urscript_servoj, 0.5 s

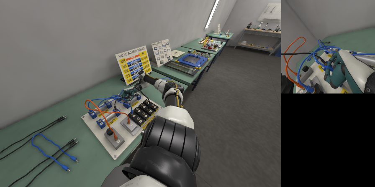R joints 1 72 61 148 -90 -23, 336 -469 88, -23 91 -35, 97 24 0, 2, tips 17 34 106, 19 57 108, 7 45 63, -10 43 55, -22 42 50. Torso joints 340. Base. Head -64 40. Camera 47 -84 588, 30 -68 -67, -90 -43 3
servoj([0.0164, 1.2506, 1.0610, 2.5803, -1.5740, -0.4031])
rq_move(251)
set_thumb([0.017, 0.034, 0.106])
set_index([0.019, 0.057, 0.108])
set_middle([0.007, 0.045, 0.063])
set_ring([-0.010, 0.043, 0.055])
set_little([-0.022, 0.042, 0.050])
set_torso([0.340])
set_base([0.000, 0.000, 0.0000])
set_head([-1.1247, 0.7059])

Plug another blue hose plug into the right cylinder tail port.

servoj([0.0197, 1.2204, 1.0619, 2.5529, -1.5652, -0.4131])
rq_move(254)
set_thumb([0.018, 0.045, 0.101])
set_index([0.021, 0.046, 0.102])
set_base([0.000, 0.000, 0.0001])
